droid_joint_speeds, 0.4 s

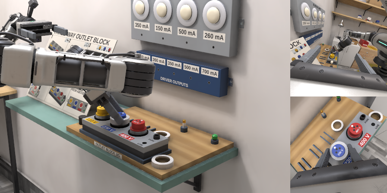R joints 79 28 -92 119 -131 110 124, 424 -130 90, 46 -35 -82, -61 -80 0, 55. L joints 21 41 11 109 -54 85 -46, 385 206 293, 8 -99 -7, -100 -8 1, 110. Torso joints 370. Camera -225 -1053 506, 60 74 -30, 78 -63 0

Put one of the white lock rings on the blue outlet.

[0.21, -0.23, -0.18, -0.34, 0.44, 0.09, 0.68, 0.59, 0.00, 0.00, 0.00, 0.00, 0.00, 0.00, 0.00, 0.00, 0.000]
